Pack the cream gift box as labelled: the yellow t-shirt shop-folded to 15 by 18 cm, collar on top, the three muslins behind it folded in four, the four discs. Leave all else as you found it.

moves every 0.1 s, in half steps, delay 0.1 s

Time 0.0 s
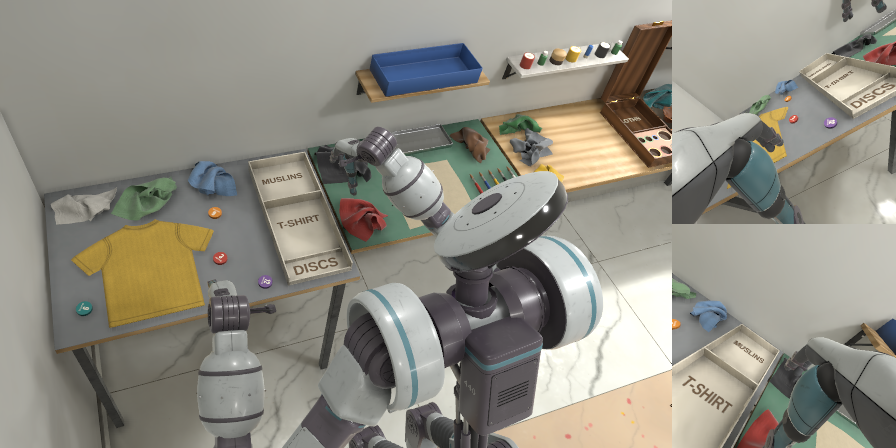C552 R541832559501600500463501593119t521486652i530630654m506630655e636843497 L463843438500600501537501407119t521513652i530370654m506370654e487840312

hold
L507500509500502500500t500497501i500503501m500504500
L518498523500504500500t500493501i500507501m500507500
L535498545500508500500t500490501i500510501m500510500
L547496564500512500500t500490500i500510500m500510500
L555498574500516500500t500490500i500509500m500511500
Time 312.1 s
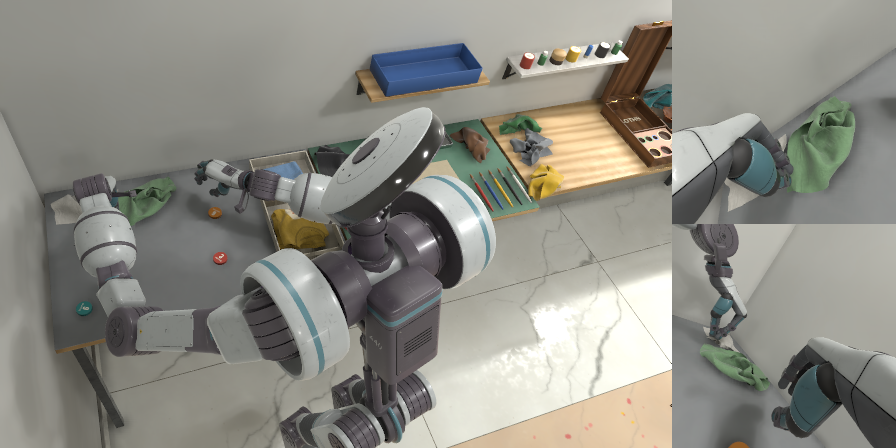C552 R434860563458586528428450548030t521533653i530583654m506583654e589832517 L362867541499600500529500404000t520449653i530435655m506436654e414819412

R498500500e507462541
Re508450553 Lt501498499m500501500
Re506448553
Re504446552 Li500502499
R500498498e502444550
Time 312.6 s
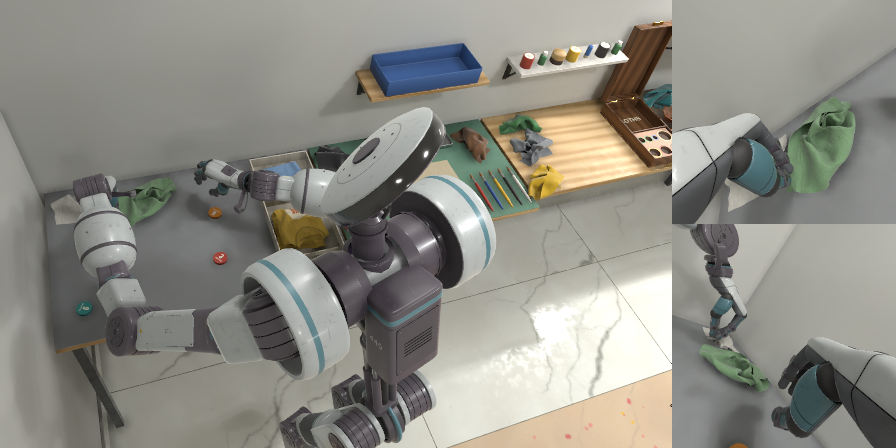C552 R434860563458586528428449548030t521533653i530583654m506583654e591821528 L362867541499600500529500404000t520448653i530435655m506436654e414819412

Re498444548
Re497444546
Re495452538
hold
hold
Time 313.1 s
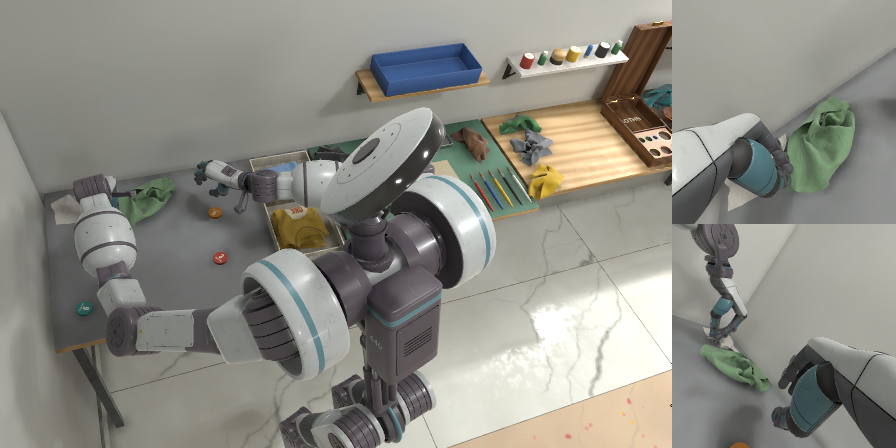C552 R434860563458586529428449548030t521533653i530583654m506583654e590810537 L362867541499600500529500404000t520448653i530435654m506436654e414819412

hold
hold
hold
R502498498 L504488504
R504494496 L508472507502500500500
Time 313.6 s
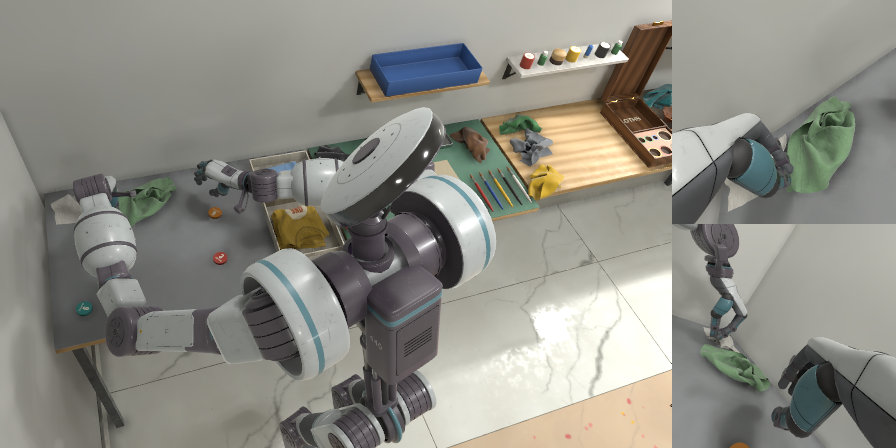C552 R434860562458586528428450548030t521533653i530583654m506583654e590810537 L363867542499600500529500404000t520448653i530435654m506436654e414819412

R509488493 L511452511506500502500
R511484489 L515440511508500503500i500502500
R513484487500498502500 L519434513508500501500
R513484487 L517432513508502501500
R511486487 L517434511508502501500
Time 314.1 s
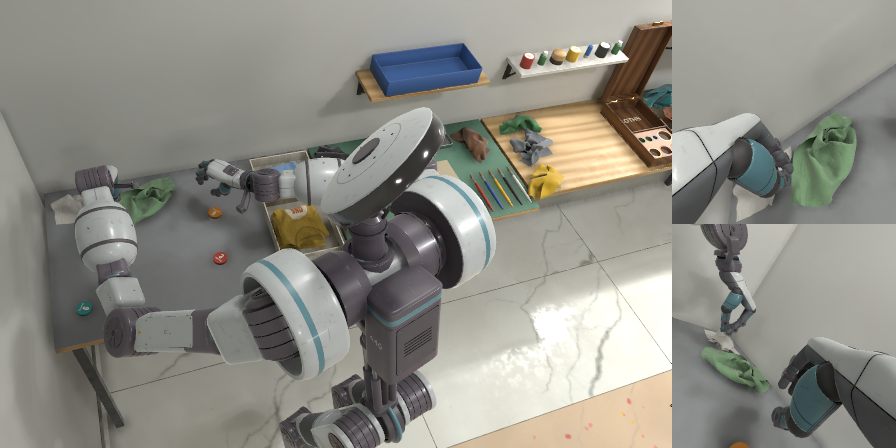C552 R437856560457586528428449548030t521533653i530583654m506583654e594809538 L366854544498600505529506404000t520448653i530435655m506436654e412818411

R509484487502500500500 L517434509508500503500
R509484485 L518434507508500503500i500501499e488490493
R509484483502500502500 L516434507508500503500
R509484483 L516432507508500501500
R507484482 L518434505508500501500
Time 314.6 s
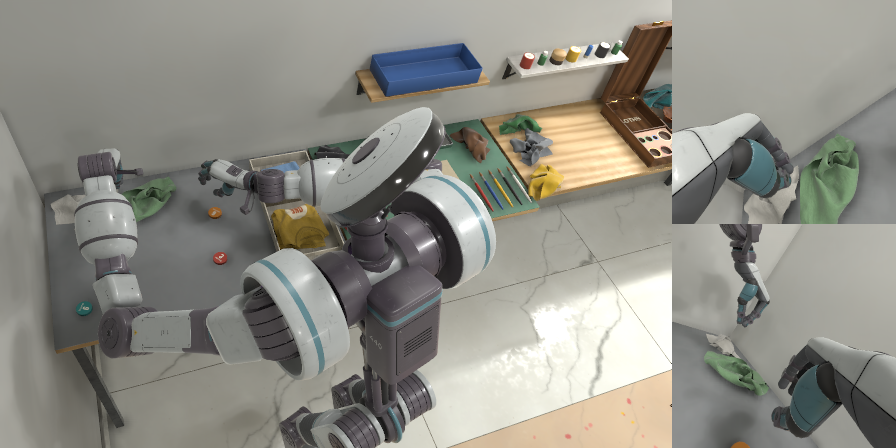C552 R439852556456585529429448547030t521533653i530583654m506583654e596809537 L370837547496599512528513405000t520448653i531435654m506436654e410816410

R507484484e508492505 L516434503510502503500i500502500
R507482482502498502500e510492505 L514432503510502503500
R507484482 L516432501512502503500
R505484480502498504500 L516432497512502503500
R505482480502498504500 L517430493514502503500
